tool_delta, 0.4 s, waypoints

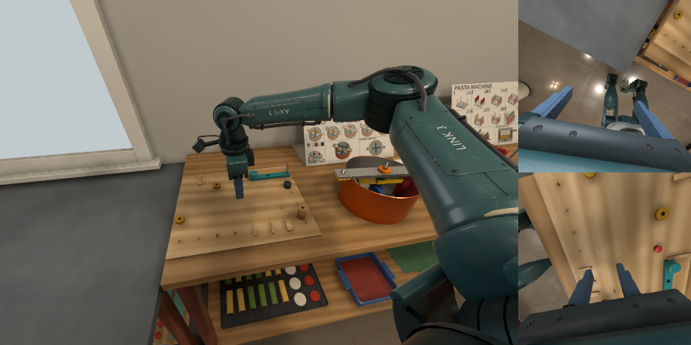R -57 359 419, 2 100 0, -20 1 98, 42. L -333 168 50, 0 100 0, 91 0 41, 110. Base. Head -24 36. Camera 478, 0 59 81, 100 0 0

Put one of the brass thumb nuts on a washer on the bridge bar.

R664509543499500457500 L500500500 B500500500 E499500
